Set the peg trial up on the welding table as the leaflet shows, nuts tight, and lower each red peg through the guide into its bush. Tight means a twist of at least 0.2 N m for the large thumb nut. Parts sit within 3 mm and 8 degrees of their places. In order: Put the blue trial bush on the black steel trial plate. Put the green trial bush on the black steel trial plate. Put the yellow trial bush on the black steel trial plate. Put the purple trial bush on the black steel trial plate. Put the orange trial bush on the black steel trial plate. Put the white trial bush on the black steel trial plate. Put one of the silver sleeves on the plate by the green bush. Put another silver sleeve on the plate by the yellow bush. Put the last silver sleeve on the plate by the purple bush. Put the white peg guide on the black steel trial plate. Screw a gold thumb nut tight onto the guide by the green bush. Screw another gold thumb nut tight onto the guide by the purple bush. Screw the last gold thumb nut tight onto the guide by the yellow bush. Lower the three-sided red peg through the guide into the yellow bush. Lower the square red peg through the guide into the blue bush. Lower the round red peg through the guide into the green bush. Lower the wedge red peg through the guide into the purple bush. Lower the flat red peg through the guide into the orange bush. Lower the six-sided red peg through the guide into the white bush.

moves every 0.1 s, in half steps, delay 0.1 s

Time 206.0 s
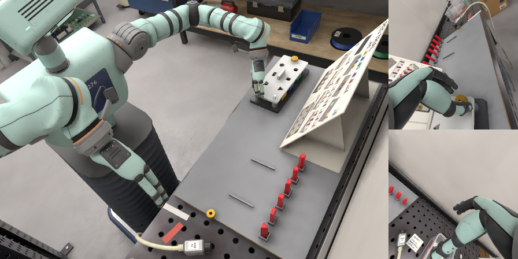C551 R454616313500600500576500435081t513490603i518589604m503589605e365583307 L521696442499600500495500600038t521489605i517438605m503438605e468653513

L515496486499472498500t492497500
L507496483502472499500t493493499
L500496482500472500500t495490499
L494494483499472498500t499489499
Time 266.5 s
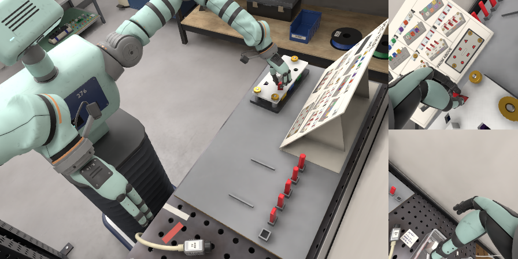C551 R448616305500600500576500435081t513490603i518589604m503589605e358583300 L541694445505600502426503567006t513471605i518452605m504452606e468618498

L498496501t500503500i500496500m500496500
Lt500506500i500492500m500491500
Li499492500m500491499
hold
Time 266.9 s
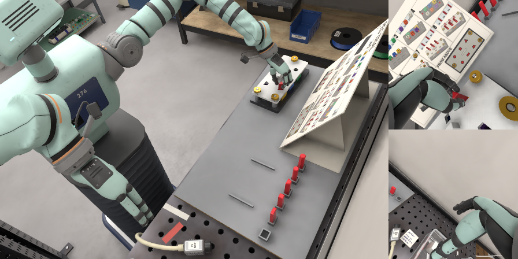C551 R448616305500600500576500435081t513490603i518589604m503589605e358583300 L541694445505600502426503567017t513475605i518445605m504446606e468619498

Lt499501500i499500500m500499500
Li500502500m500502500
hold
L497490499
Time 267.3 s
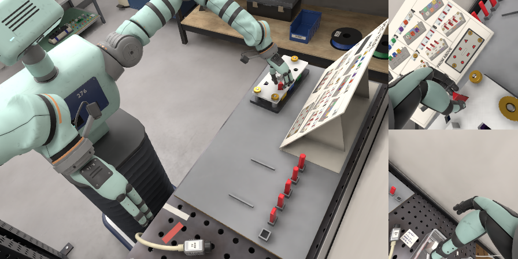C551 R448616305500600500576500435081t513490603i518589604m503589605e358583300 L541694445505600502426503567021t513477605i518444605m504443605e468619498

L497478499
L495464494
L493452481500498500500
L490456458
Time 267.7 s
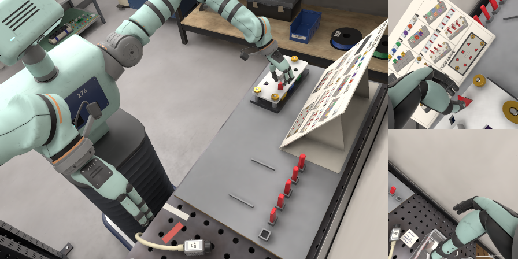C551 R448616305500600500576500435081t513490603i518589604m503589605e358583300 L541689444505600502426503567020t512477605i518444605m504444605e467616498

L486472433499498503500
L482486412499496503500
L482492404
L481494397498496501500
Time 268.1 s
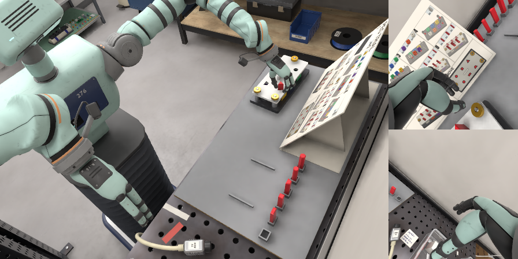C551 R448616305500600500576500435081t513490603i518589604m503589605e358583300 L538684428504600502424501565020t512477605i518444605m504444605e470621497

L479496396
L477496397500496500500e543554442
L479496396498496501500
L479496396497496499500t500503500i500497500m500497500
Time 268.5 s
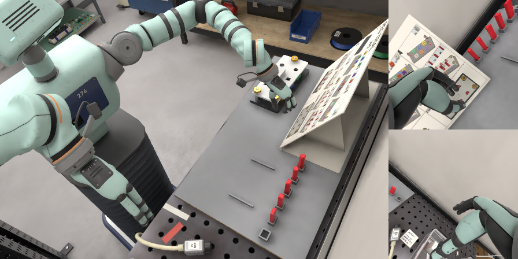C551 R448616305500600500576500435081t513490603i518589604m503589605e358583300 L534684405503600502422501563020t512477605i518444605m504444605e480635487

L480496398498496501500
L480496398498496501500m500497500
L480496398
L478496399500496500500
